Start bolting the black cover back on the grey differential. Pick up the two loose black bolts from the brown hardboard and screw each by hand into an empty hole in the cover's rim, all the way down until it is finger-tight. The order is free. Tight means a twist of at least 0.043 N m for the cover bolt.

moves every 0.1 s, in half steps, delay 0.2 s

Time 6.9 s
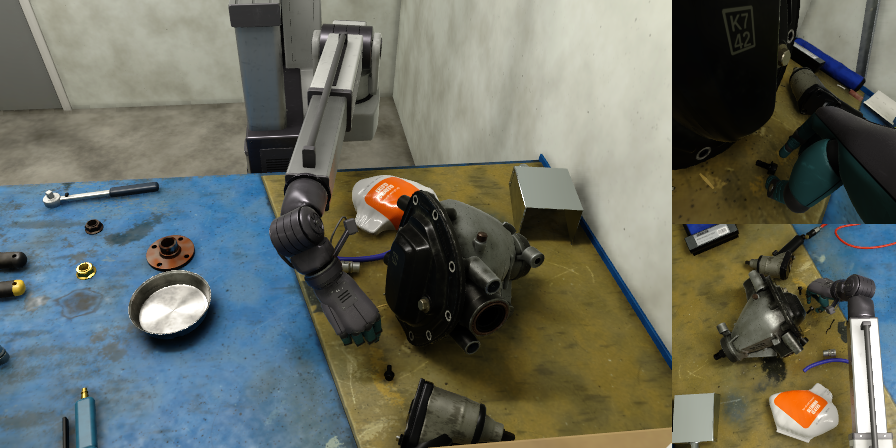C544 R514692385521597515557500418012t515526622i515568623m506537587r491531579l482532570e489645423

R504510504
R504508504
R503506503
R503504503
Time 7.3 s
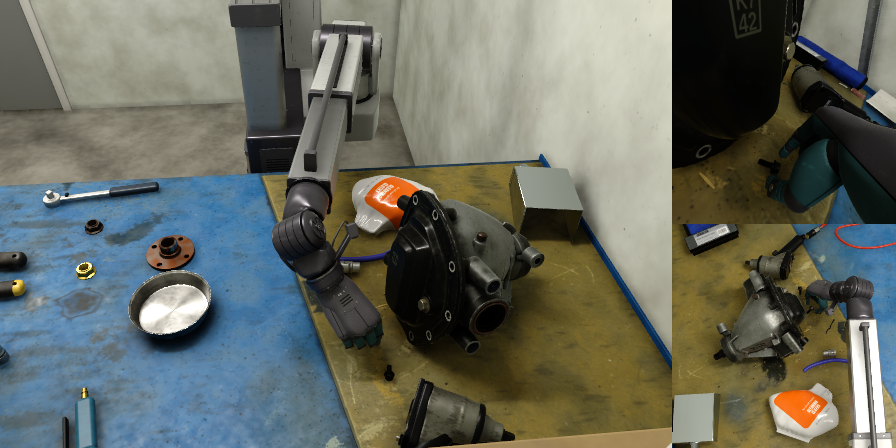C544 R515695385521597515557500418012t515526622i515568623m506537587r491531579l482532570e490647423

R501504501
R501504501
R501502501
R501502501
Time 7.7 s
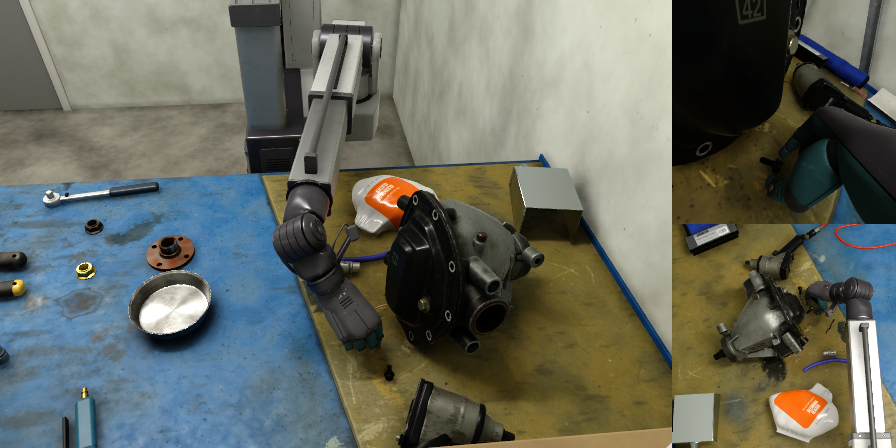C544 R515696385521597515557500418012t515526622i515568623m506537587r491531579l482532570e490648423

R501498501
Rt499500500
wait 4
Rt500502500
Rt500505500i500498500
hold
Rt500504500i500498500
Rt500504500i500498500
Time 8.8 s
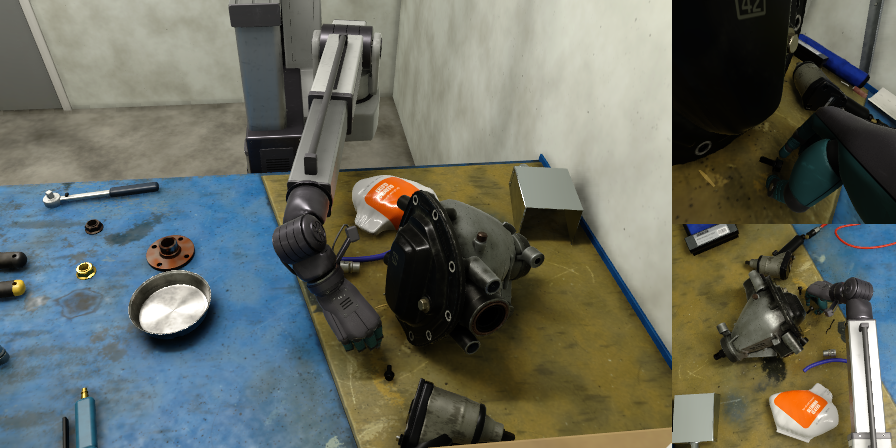C544 R515696385521597515557500418008t515529622i515568623m506537587r491531579l482532570e490648423

Ri500497500
Rt499504500
Rt499504500i500496499
Ri501495499
